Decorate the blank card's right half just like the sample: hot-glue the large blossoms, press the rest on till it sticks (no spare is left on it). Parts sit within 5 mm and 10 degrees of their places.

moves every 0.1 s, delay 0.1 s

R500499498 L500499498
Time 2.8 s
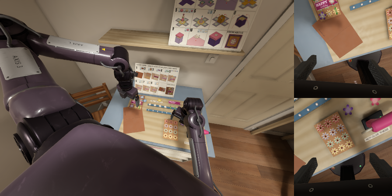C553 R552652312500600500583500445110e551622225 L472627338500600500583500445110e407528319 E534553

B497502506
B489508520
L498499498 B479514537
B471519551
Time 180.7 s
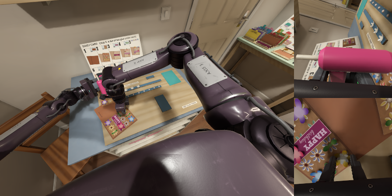C555 R462644325500600500490500599029e530545329 L432615363569511572505598480048e381578239 E477555

hold
R501499499
hold
hold
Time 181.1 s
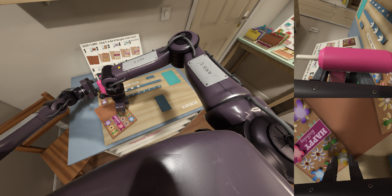C555 R462643325500600500490500599007e530545329 L432615363569511572505598480048e381578239 E477555

hold
hold
R502500499
R502504499
R501507499
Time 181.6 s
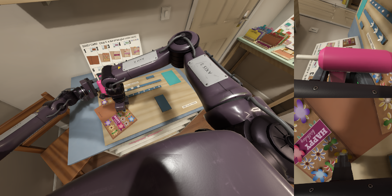C555 R462643325500600500490500599000e530545329 L432615363569511572505598480048e381578239 E477555

R501507499
R501505499
R501504499
R501506499
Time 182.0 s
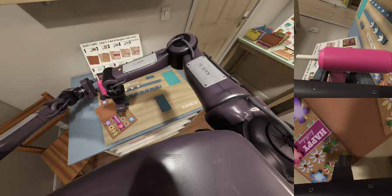C555 R462646325500600500490500599000e530546329 L432615363569511572505598480048e381578239 E477555

hold
hold
hold
hold
hold
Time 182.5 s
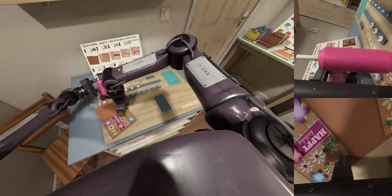C555 R462646325500600500490500599000e529547329 L432615363569511572505598480048e381578239 E477555

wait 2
R502498499
R502490501500500500535
R506484513e506489501
R511482526e512485502
R516486537
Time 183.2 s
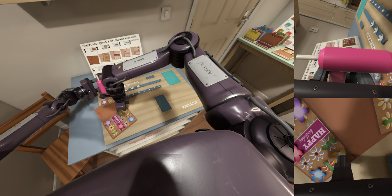C555 R463642329500600500490500599000e533543329 L432615363569511572506598480048e382578239 E477555

R518492543500501500500
R519496546
R519497547
R519498547
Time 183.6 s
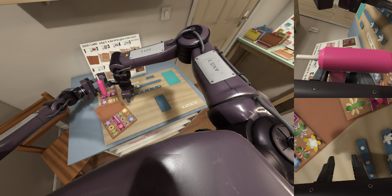C555 R471639348500600500490500600035e538541330 L432615363569511572505598480048e381578239 E477555

R519500546500501500500
R519502545
R517503543
R513502534
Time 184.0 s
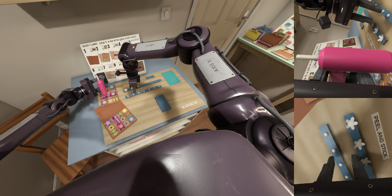C555 R478639369500600499491501600035e536543330 L432615363569511572505598480048e381578239 E477555

R510501523
R505500511
hold
R501499499501501500500
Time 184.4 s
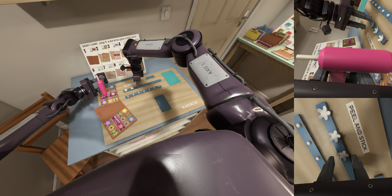C555 R481640378500600499491501600035e533545329 L432615363569511572505598480048e381578238 E477555

hold
hold
R502505499
R502510499
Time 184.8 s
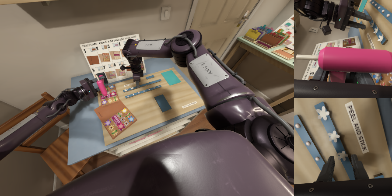C555 R481640378500600500492500600035e533545330 L432615363569511572505598480048e381578239 E477555

R502512499
R502510498
R501506498
hold
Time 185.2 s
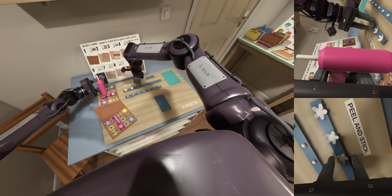C555 R482645378500600500492500600035e532548329 L432615363569511572505598480048e381578238 E477555

hold
R502499498500500500487
hold
hold
R501499499
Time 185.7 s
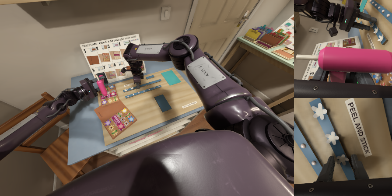C555 R482645378500600500492500600025e532548329 L432615363569511572505598480048e381578238 E477555

hold
hold
R501499499500500501496
Re496498499
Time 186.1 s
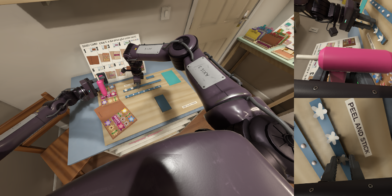C555 R482645378500600500492500600024e532548330 L432615363569511572505598480048e381578239 E477555

hold
hold
hold
hold
hold
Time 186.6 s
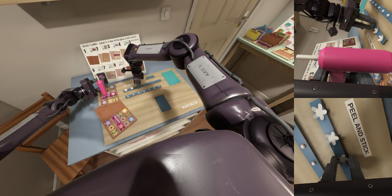C555 R481646378500600500492500600024e532547329 L432615363569511572505598480048e381578239 E477555

R502499498
hold
R502499498
hold
R501499498
hold
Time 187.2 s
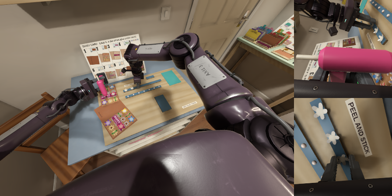C555 R482646378500600500492500600024e533547330 L432615363569511572505598480048e381578239 E477555

R501496499
R501490499
R500488489500503500500
R498491472500507500500
R497494459500510500500
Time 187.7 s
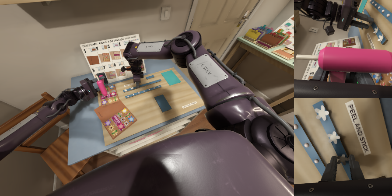C555 R481642375500600500495500600024e537544330 L432615363569511572505598480048e381578238 E477555

R497494453500512500500
R497495451500512500500
R496496450500512500500
R496498450499513500500e503501500
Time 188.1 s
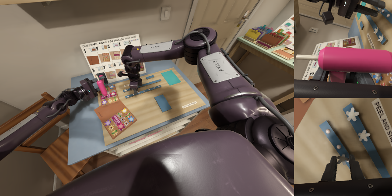C555 R479640354500600501513499599024e545544331 L432615363569511572505598480048e381578239 E477555

R495498450499513500500e497494499
R496499450500512500500e495494499
R496500450500512500500e494501500
R496501451499513500500e491506500
